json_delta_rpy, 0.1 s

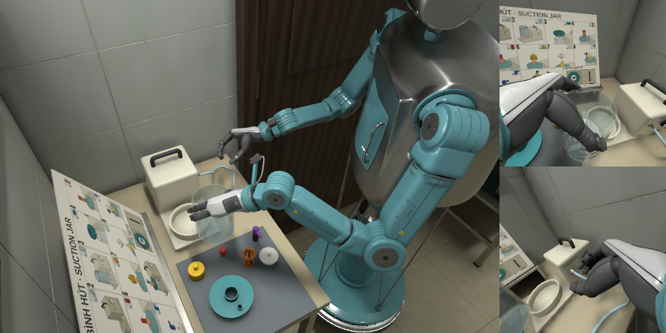R 542 -2 920, 47 73 -50, 84 -54 0, 30, tips 15 24 124, 21 70 125, 4 70 126. L 556 220 959, 41 -56 -72, -80 -60 0, 96, tips 15 16 120, 21 -107 124, 4 -102 126. Base. Camera 419 806 1687, 4 -71 -70, -100 -7 1

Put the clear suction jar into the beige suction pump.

{"right": {"grip": 0.32}, "left": {"position": {"x": 18.1, "y": -12.3, "z": -0.8}, "grip": 0.95}}
